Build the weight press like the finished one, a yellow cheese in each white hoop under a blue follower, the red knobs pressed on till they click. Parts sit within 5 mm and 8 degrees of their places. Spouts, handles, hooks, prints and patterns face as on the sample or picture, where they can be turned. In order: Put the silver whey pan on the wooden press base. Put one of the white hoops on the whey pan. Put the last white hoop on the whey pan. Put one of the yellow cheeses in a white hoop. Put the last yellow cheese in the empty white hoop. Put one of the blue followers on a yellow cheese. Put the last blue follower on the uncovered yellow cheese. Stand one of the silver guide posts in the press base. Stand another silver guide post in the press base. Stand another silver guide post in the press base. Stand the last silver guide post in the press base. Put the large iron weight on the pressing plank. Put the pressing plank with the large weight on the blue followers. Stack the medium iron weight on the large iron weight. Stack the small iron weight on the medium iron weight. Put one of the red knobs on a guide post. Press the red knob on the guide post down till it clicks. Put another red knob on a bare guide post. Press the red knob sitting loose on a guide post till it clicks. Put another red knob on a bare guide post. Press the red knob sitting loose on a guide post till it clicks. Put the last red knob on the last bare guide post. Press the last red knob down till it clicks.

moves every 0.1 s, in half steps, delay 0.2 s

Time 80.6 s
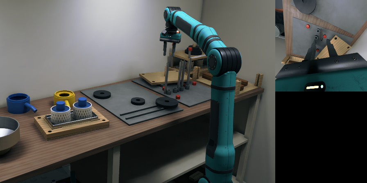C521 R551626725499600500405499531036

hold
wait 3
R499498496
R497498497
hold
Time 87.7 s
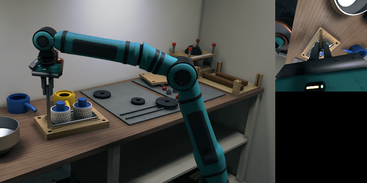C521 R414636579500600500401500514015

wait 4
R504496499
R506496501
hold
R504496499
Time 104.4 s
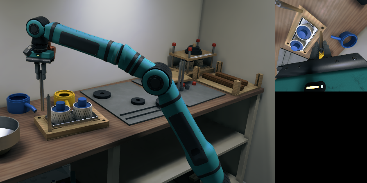C521 R396632613500600500401500514015

R497512494
hold
hold
hold
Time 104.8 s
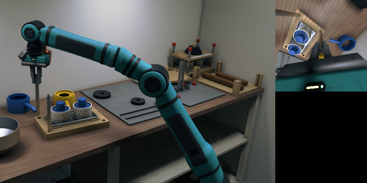C521 R394635611500600500401500514015

hold
hold
hold
R506496501
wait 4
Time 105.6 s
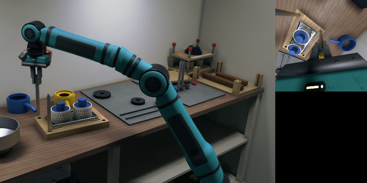C521 R394635611500600500401500514015

R504510499
R506524499
R506530499
R506528499
hold
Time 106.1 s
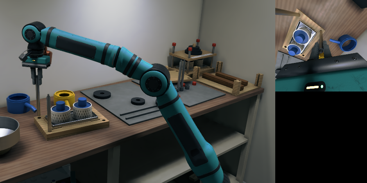C521 R394638611500600500401500514015

hold
R502504498
hold
hold
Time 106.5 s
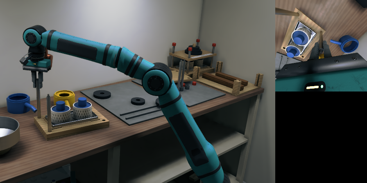C521 R395640611499600500401499514015

hold
R502512500
R502522500
R502526500
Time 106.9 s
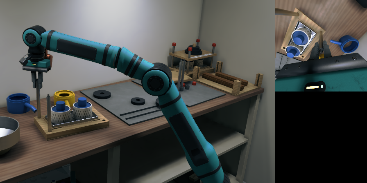C521 R395640611500600500401500514015

R502528500
R502526498
R502524498
R500532498
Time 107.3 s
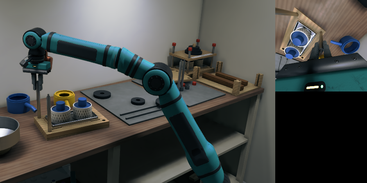C521 R395644611500600500401500514015

R500536500
R498536500
hold
hold
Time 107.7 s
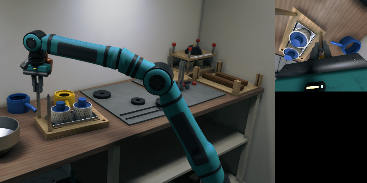C521 R395645611499600500401499514015

hold
hold
hold
R500516500
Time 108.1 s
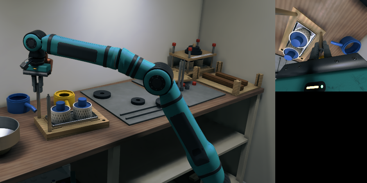C521 R395645611500600500401500514015

R502498498
R504494497
hold
hold
